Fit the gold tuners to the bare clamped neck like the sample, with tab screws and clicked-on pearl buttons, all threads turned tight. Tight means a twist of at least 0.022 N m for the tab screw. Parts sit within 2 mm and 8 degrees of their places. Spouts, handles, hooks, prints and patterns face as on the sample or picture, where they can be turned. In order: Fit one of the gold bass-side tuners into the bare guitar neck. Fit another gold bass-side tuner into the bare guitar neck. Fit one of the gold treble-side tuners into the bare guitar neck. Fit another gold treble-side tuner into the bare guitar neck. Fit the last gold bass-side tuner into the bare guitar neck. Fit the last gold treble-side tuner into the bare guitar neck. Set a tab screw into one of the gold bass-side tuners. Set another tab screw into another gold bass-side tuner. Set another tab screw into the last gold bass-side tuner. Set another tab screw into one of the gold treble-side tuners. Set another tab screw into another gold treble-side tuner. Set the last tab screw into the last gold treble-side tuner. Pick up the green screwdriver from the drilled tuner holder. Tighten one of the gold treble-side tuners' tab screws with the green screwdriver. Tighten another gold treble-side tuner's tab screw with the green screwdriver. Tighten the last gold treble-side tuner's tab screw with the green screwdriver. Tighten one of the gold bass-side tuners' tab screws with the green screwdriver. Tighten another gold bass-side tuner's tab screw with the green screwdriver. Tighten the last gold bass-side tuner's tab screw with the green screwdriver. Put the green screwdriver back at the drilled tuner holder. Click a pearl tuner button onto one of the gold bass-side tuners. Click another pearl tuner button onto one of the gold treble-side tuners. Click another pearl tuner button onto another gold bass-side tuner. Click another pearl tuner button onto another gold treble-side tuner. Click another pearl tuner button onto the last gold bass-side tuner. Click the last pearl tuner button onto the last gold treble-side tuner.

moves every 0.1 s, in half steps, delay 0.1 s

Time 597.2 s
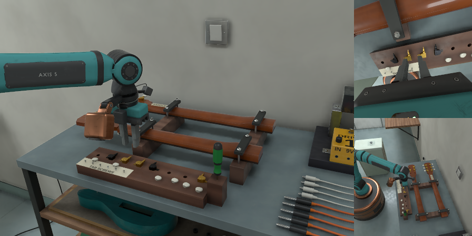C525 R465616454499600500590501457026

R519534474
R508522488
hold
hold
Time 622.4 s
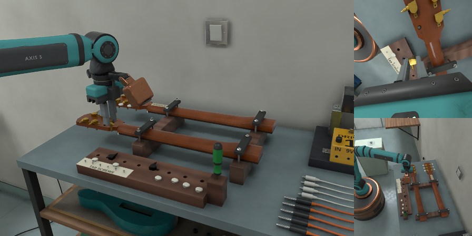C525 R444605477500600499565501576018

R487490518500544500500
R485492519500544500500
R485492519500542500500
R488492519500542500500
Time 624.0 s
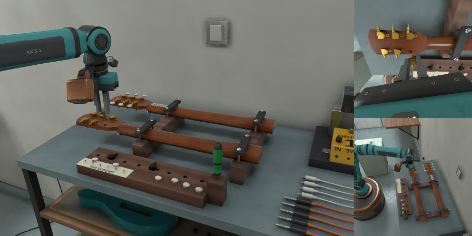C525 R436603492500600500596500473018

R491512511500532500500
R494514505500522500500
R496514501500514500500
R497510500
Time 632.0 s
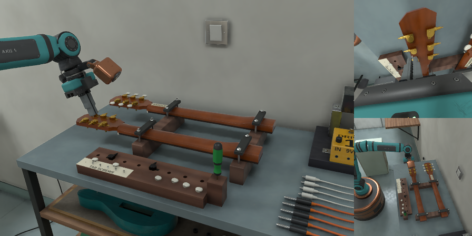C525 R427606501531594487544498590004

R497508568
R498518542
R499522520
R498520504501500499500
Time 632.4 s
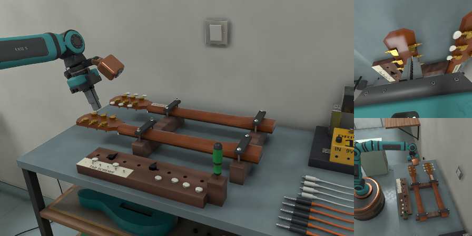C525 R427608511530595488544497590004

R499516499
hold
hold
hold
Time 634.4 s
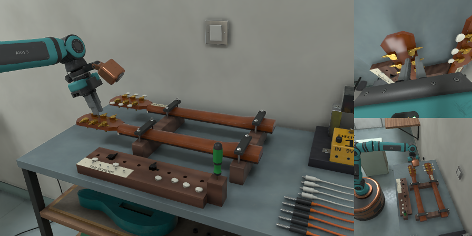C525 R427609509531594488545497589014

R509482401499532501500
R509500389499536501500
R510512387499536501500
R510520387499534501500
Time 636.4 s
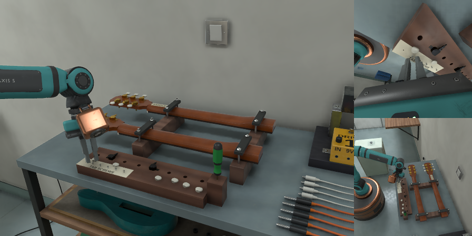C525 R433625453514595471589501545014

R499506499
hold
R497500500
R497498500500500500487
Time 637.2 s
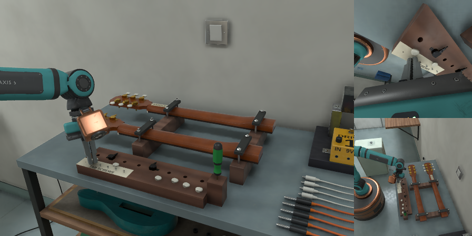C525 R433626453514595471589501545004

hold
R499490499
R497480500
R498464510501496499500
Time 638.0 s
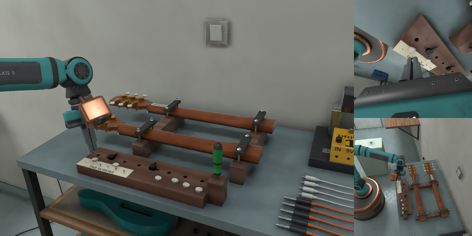C525 R434616461517595472584501554004

R502458593501468499500
R503466595501468499500
R503468595501468499500
R503472595501468499500
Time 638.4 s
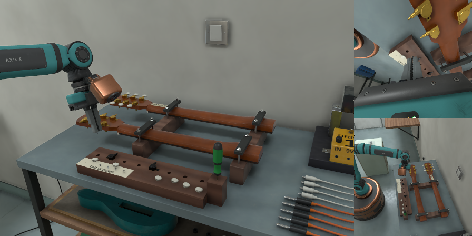C525 R435610478523595477571500571004

R503472595501468499500
R503476595501466499500
R502482593503468500500
R503496582503472500500
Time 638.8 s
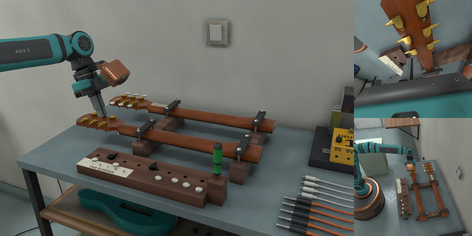C525 R435606496527594482554500584004

R503508568503476500500
R501518543501484499500
R499522523500490500500
R498520507
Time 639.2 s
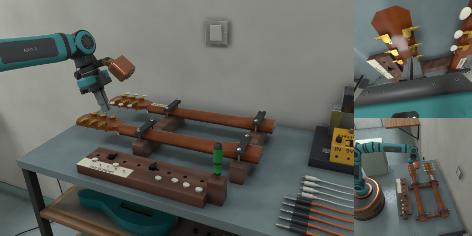C525 R436609506529595486544500590004

R499514501
hold
hold
hold
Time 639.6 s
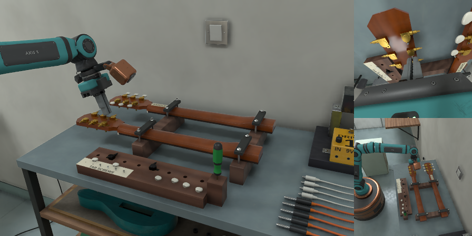C525 R436611506529595486544500590004

R497502497
R500504497
R499508499
R499510499
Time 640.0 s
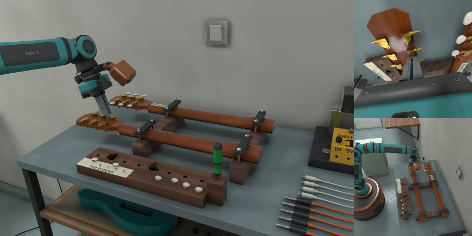C525 R436612506529595486544500590004

hold
hold
hold
R497500497500500500510
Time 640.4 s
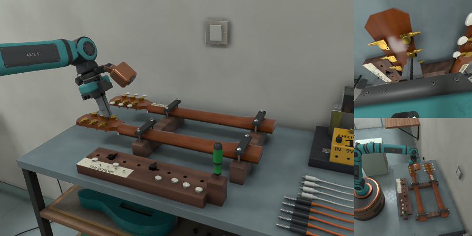C525 R436613506529595486544500590004

hold
R499498499
hold
R500486497
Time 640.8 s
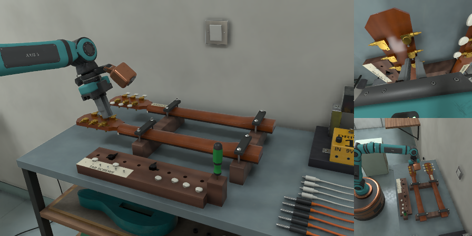C525 R436613506529595486544500590014

R499468493
R500460470
R501466434
R504484404
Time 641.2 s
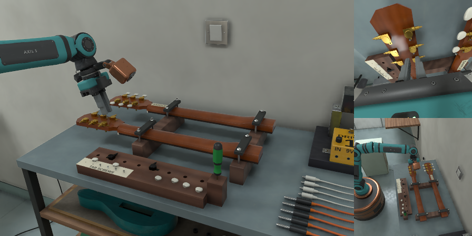C525 R437608501529595486544500590014

R506498391
R507512390
R507520390
R504522390
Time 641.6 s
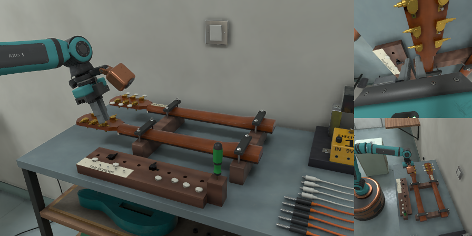C525 R438610481529595486544500590014

R506522391
R504526393
R505532394
R505538405
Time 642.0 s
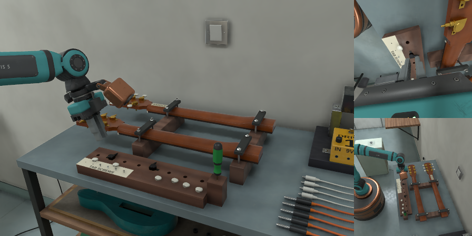C525 R440615461529595486544500590014

R503542424
R502542449
R500534473
R498522489
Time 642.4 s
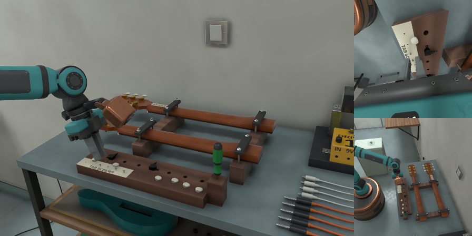C525 R440623451529595486544500590014

R497510497
hold
hold
hold
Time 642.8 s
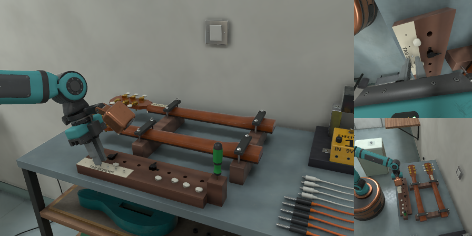C525 R440624450529595486544500590014

R499502499
R499508499
R499510499
R499506499
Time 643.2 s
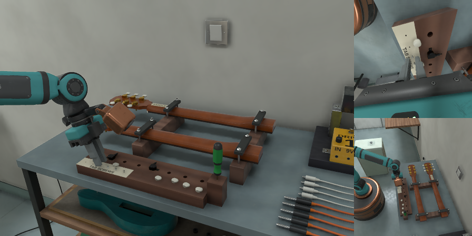C525 R441626450529595486544500590014

hold
hold
R497498500499500499487
hold
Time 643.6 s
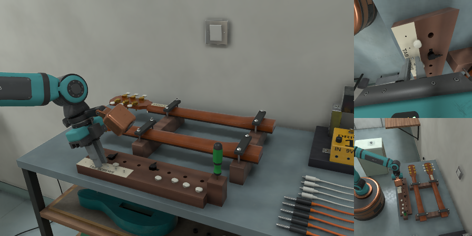C525 R441626450529595486544500590004

hold
hold
hold
hold
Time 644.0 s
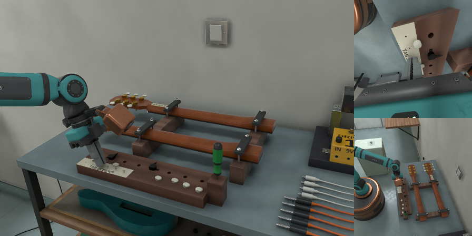C525 R441626450530594485544500590004

R497490500
R499480501
R500462511
R500448527
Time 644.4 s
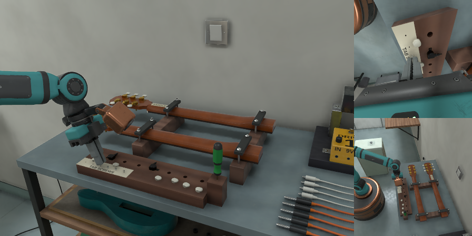C525 R441623451529594485544500590004

R503442557499502501500
R505444582497502503500
R509450601
R509456606496500501500
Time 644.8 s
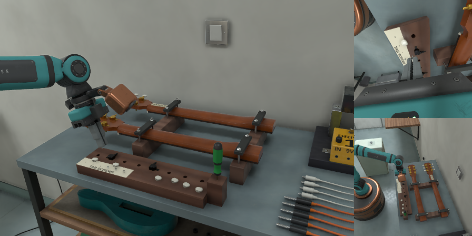C525 R442614464528595484544502590004

R509460609496500501500
R509464609496500501500
R508470612497500503500
R509476609
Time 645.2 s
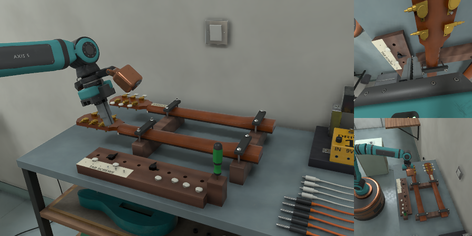C525 R444607485527594481545505589004

R508490599499500501500
R505502579
R502516550499500501500
R502522526
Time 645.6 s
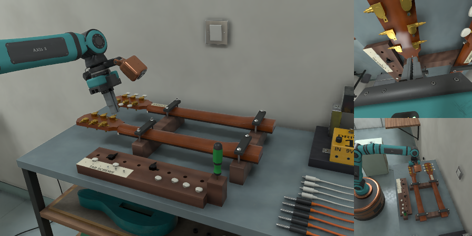C525 R445607500527594480545507589004

R500522508500500500500
R497516503
hold
hold
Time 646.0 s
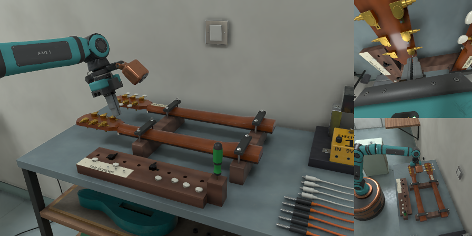C525 R445611502526594480544507589004

hold
R499500499
R499502499
R499508499
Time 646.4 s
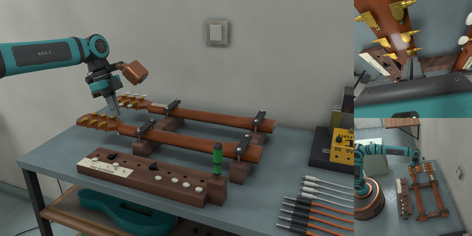C525 R445611502526594480545507589004

R499510499
hold
hold
hold
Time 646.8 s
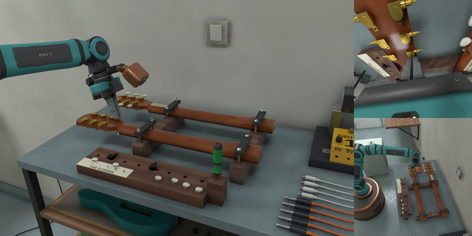C525 R445613502526594480545507589004

R497500500500500500510
hold
hold
hold
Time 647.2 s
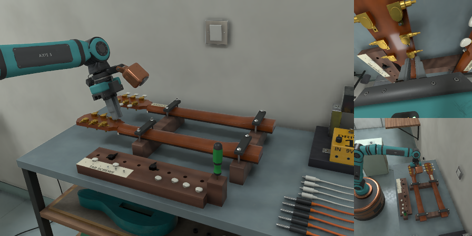C525 R445613502526594479545507589014

R499486496
R497470491
R497460470501494499500
R500466438501486499500
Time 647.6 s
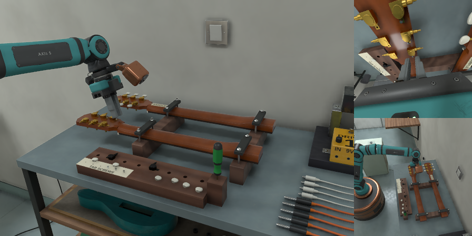C525 R445610500527594480544507590014

R501480407503480497500
R503498394504478499500
R501512392504478499500
R500520394503478500500
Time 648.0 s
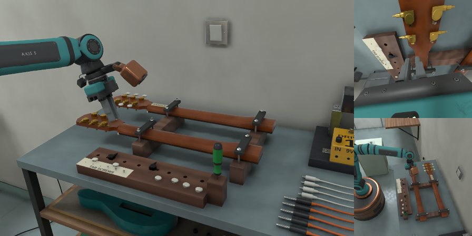C525 R446608482530594486531504595014

R500522394503478497500
R500522394504478499500
R501526395504480499500
R500532397503480500500
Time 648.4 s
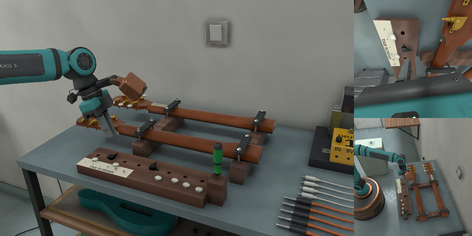C525 R447613463531595493518502598014

R499538408501482499500
R499542428501484499500
R499542452501490499500
R498534474500494500500
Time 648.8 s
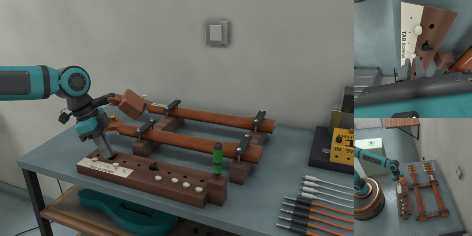C525 R447621449532595497507500600014

R499522490
R497510497
hold
R497498500501500499500
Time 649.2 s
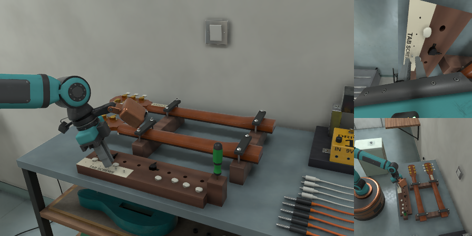C525 R447625448532595497506501600014

R499496499
hold
hold
R497502500
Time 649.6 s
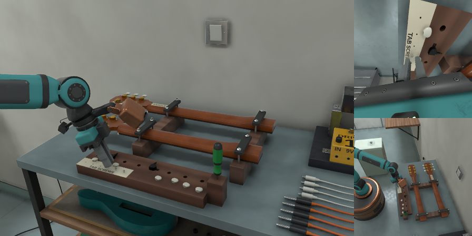C525 R447624448533595498506500600014

R497506500
R497508500
R499506499
hold
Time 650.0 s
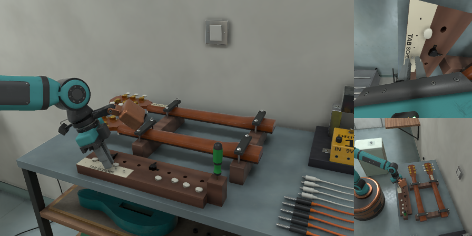C525 R447626448533595498506500600014

hold
hold
R497498500500500500487
hold
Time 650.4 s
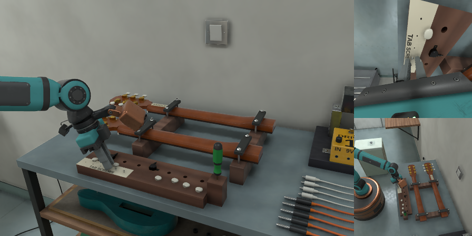C525 R447626448533595498506500600014

hold
hold
hold
hold
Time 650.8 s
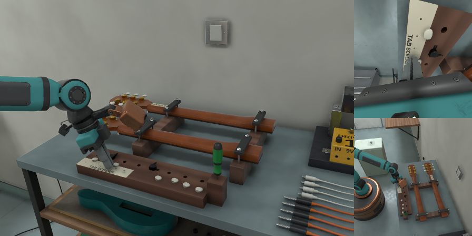C525 R447626448533595498506500600004

R499490499
R497480500
R494464508500502500500
R488452522500506500500
